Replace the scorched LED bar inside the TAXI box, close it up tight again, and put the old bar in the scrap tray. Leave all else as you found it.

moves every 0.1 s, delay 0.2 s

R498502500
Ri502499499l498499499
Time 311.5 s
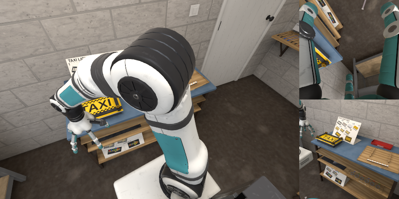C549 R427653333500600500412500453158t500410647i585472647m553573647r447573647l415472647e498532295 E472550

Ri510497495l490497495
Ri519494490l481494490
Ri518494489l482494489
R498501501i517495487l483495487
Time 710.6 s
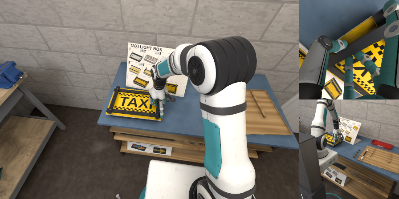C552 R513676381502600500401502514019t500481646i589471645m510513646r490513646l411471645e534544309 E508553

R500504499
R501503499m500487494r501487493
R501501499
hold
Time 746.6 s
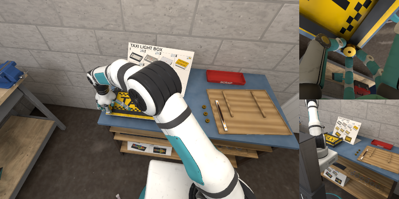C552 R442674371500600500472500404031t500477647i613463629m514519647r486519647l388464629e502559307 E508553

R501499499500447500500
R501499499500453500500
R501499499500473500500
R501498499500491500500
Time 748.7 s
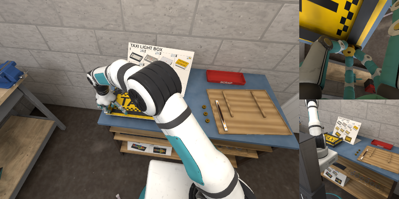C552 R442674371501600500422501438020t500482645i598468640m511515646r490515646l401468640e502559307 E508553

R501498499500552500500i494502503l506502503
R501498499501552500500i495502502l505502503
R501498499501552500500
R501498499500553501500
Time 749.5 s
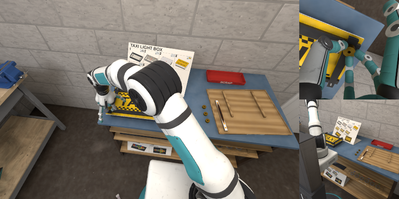C552 R442674371500600500436500577020t500482645i589471645m511515646r490515646l411471645e502559307 E508553

R501498499501552500500
R501498499501552500500
R501498499500553501500
R501498499500553501500
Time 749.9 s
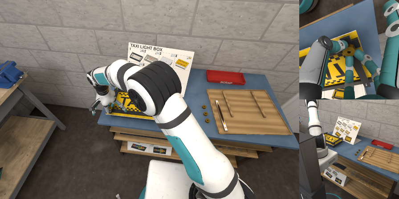C552 R442674371501600500508500600020t500482645i589471645m511514646r490515646l411471645e502559307 E508553

R501498499500552500500
R501498499500552500500
R501498499501552500500
R501498499501552500500
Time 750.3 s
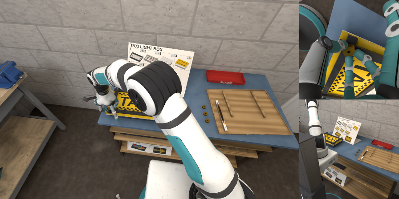C552 R442674371500600500576500565020t500482645i589471645m511514646r489515646l411471645e502559307 E508553

R501498498500552500500
R501498499500553500500
R501498499501553500500
R501498498501552500500
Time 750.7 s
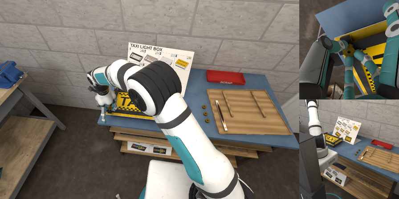C552 R442674371500600500600500494020t500482645i589471645m511514646r489515646l411471645e502559307 E508553

R501498498500538500500
R501498499500518500500
hold
hold
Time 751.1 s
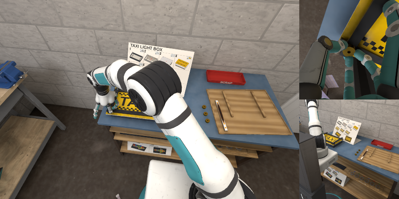C552 R442674371500600500582500443020t500482645i589471645m511515646r489515646l411471645e502559307 E508553

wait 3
R501497498
hold
hold
R501497499500498500500t500509495m495493496r503492496
R501497499500493500500t500503499m499498499r501498499
R501497498500476500500t500499500m500501500r500501500
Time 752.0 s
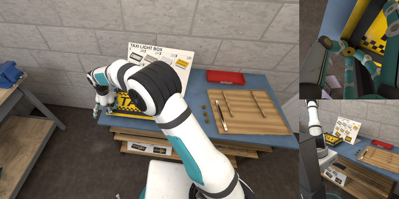C552 R442674371501600500582500443020t500482646i589471645m511515646r489515646l411471645e502559307 E508553

R501497498500458500500
R500498499500450500500t500500499m501500499r500501499
R501499499500448500500t500500499m501500499
R501499499500448500500t500498500i502499499m502501500r499502500l498499499
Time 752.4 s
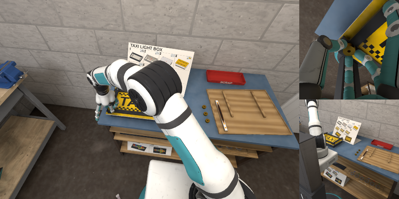C552 R442673371501600500599500483024t500480646i589471645m511516646r488516646l411471645e502558307 E508553

R501499499500448500500m502501500
R501499499500447500500m501501500
R501499499499447500500t500499500i510497494l489496494
R501499499499448500500i516495491m500501501r499501501l486495491
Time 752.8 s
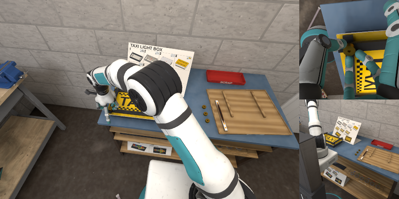C552 R442673371500600501582499557027t500478646i590471644m513517646r487517646l409471645e502558307 E508553

R501499499500448500500t500499501i514496491l484495489
R501499499500448500500i510497493
R501498498500448500500i508497493m500501500l492498493
R501499499500448500500t500499500
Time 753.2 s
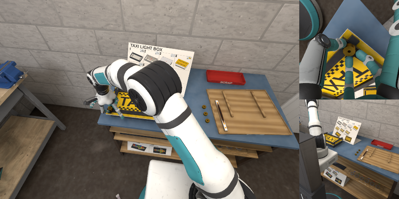C552 R442674371500600500519500598030t500477646i605466636m513518647r487518647l394465635e502558307 E508553

R501499499500448500500i504498496l497499497
R501499499500448500500
R501498499500448500500i502500499
R501498499500448500500
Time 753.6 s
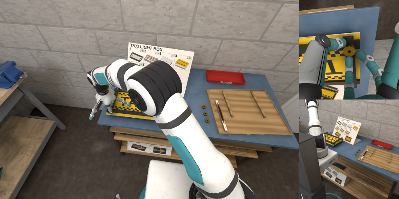C552 R442674371500600500445500584031t500476647i611463630m513519647r487518647l388464630e502558307 E508553

R500499499500448500500
R500499499500448500500
R501499498500448500500
R501499498500447500500
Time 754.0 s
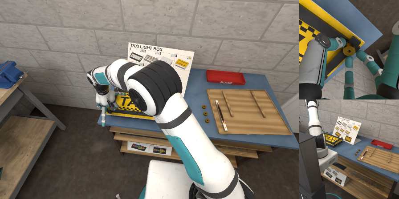C552 R442674371500600500402500521031t500476647i613464629m513519647r487518647l388464629e502559307 E508553

R501498499500447500500
R501498499500448500500
R501499499500448500500
R501499499500448500500
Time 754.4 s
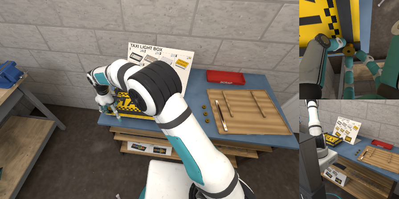C552 R442673371500600500416500446031t500476647i613464629m513519647r487518647l388464629e502558307 E508553

R501499499500448500500
R501499499500448500500
R501499499500448500500
R501498498500448500500
